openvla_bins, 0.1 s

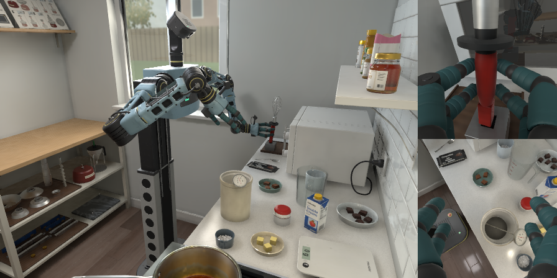R 76 -61 1023, 55 57 61, 57 27 -77, 99, tips 19 -58 131, 19 58 131, -19 58 131, -19 -58 131. L 384 -51 1709, 99 9 -8, -12 47 -87, 18, tips 18 16 130, 19 -19 130, -19 -18 131, -19 16 131. Base. Camera 650, -1 -94 -33

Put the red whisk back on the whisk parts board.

128 128 128 128 128 128 227 128 128 128 128 128 128 128 128 128 128 128 128 128 129 127 128 128 128 8 128 128 128 128 128 128 128 128 128 128 128 128 128 128 128
